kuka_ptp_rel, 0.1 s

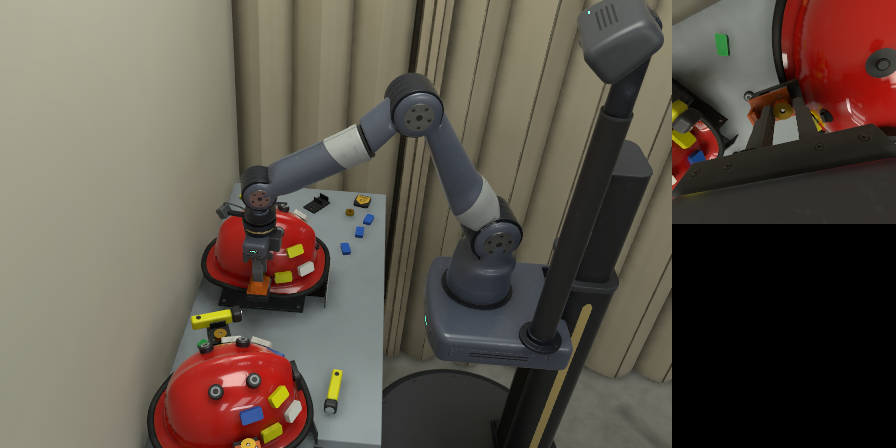R joints -11 39 76 0 63 -165, 551 99 153, 1 0 -100, -5 -100 0, 28. Torso joints 495. Base. Camera 362 1166 1125, 2 -79 -61, -100 -7 5

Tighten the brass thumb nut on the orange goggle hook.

; hold
